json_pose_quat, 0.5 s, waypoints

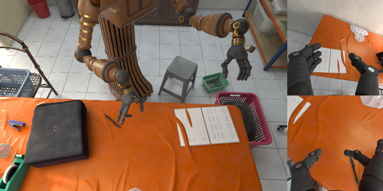R 548 -400 937, 53 -14 -84, -5 -99 13, 58, tips 0 -47 144, 23 103 129, 0 29 131, -23 103 129. L 816 13 1180, 53 -62 -58, -62 -75 23, 74, tips 0 47 145, 23 -45 146, 0 -45 146, -23 -45 146. Camera 928 -683 1878, -39 36 -84, 68 74 0
{"right": {"position": [0.548, -0.400, 0.937], "rotation": [0.069, 0.958, -0.006, 0.279], "gripper": 0.058, "thumb": [0.000, -0.047, 0.144], "index": [0.023, 0.103, 0.129], "middle": [0.000, 0.029, 0.131], "ring": [-0.023, 0.103, 0.129]}, "left": {"position": [0.816, 0.013, 1.180], "rotation": [0.249, 0.853, -0.251, 0.384], "gripper": 0.074, "thumb": [0.000, 0.047, 0.145], "index": [0.023, -0.045, 0.146], "middle": [0.000, -0.045, 0.146], "ring": [-0.023, -0.045, 0.146]}}

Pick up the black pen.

{"right": {"position": [0.464, -0.463, 0.901], "rotation": [0.062, 0.967, 0.028, 0.244], "gripper": 0.033, "thumb": [0.000, -0.029, 0.128], "middle": [0.000, 0.023, 0.131]}, "left": {"position": [0.798, -0.029, 1.232], "rotation": [0.143, 0.739, -0.516, 0.409], "thumb": [0.000, 0.046, 0.145], "ring": [-0.023, -0.046, 0.146]}}
